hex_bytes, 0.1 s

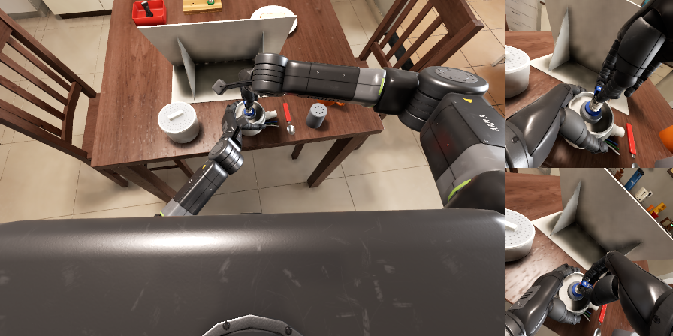R -14 533 427, -4 100 -1, -26 0 96, 7, tips 15 33 124, 21 55 125, 4 56 125, -13 50 122, -28 52 109. L -7 607 425, 64 53 56, 66 -1 -75, 96, tips 18 11 123, 23 -109 123, 5 -107 125, -11 -104 122, -28 -101 104. Base. Camera 658, 0 93 37, 100 0 0

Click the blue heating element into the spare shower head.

8057FE821800800800FFF8088187F2800800800804811814800800800800800800800800800800800800135800800800800800800800800800800800800800800800800800800
